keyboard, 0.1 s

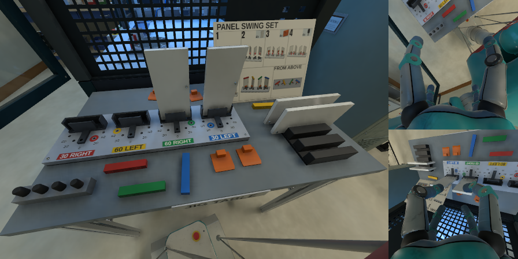R -92 -87 249, 39 92 6, -73 28 62, 51, tips 0 -32 123, 33 0 123, 0 33 123, -32 0 123. L -221 -180 20, -1 100 0, 93 1 36, 126, tips 0 73 123, 73 0 123, 0 -73 123, -73 0 123. Base. Head -21 49. Camera 356, 0 75 66, 100 0 0

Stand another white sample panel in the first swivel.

R> d13 f9 w5 k1 x9 thumb 0 -5 2 index 8 0 3 middle 0 7 3 ring -7 0 3
